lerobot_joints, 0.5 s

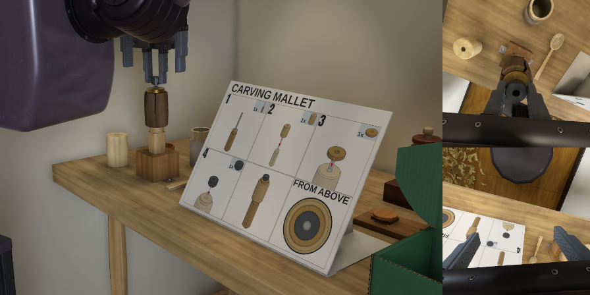R joints 160 26 -119 135 -47 47 -159, 300 -70 331, 0 0 -100, 0 100 0, 110. L joints 117 19 -119 79 -76 29 149, 559 120 252, 0 -1 -100, 3 -100 1, 30. Torso joints 753. Base. Camera -545 -710 470, 83 48 -27, 51 -86 1
{"right_j1.pos": 159.9, "right_j2.pos": 26.1, "right_j3.pos": -119.4, "right_j4.pos": 135.2, "right_j5.pos": -47.3, "right_j6.pos": 46.7, "right_j7.pos": -158.9, "right_grip.pos": 100, "left_j1.pos": 117.5, "left_j2.pos": 19.2, "left_j3.pos": -118.7, "left_j4.pos": 79.5, "left_j5.pos": -75.8, "left_j6.pos": 28.7, "left_j7.pos": 149.0, "left_grip.pos": 27, "t1.pos": 753.1, "forward.pos": 0.0, "left.pos": 0.0, "turn_left.pos": 0.0}

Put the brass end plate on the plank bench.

{"right_j1.pos": 159.8, "right_j2.pos": 26.0, "right_j3.pos": -119.4, "right_j4.pos": 135.2, "right_j5.pos": -47.2, "right_j6.pos": 46.6, "right_j7.pos": -158.9, "right_grip.pos": 100, "left_j1.pos": 123.2, "left_j2.pos": 17.3, "left_j3.pos": -122.0, "left_j4.pos": 78.7, "left_j5.pos": -75.6, "left_j6.pos": 34.9, "left_j7.pos": 148.7, "left_grip.pos": 19, "t1.pos": 753.5, "forward.pos": 0.0, "left.pos": 0.0, "turn_left.pos": 0.0}
